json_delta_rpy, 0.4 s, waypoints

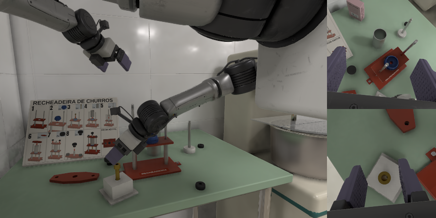R 421 352 944, 34 61 -72, 87 -49 0, 47. L 540 332 1226, 58 -59 -56, -71 -71 0, 94. Base. Camera -161 387 1174, 94 -31 -15, -32 -95 -1

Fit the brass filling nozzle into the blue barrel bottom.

{"right": {"position": {"x": 2.9, "y": 3.8, "z": -16.1}, "rotation": {"roll": 0.1, "pitch": 0.0, "yaw": -0.1}, "grip": 0.36}, "left": {"position": {"x": -0.1, "y": 0.0, "z": 0.2}}}
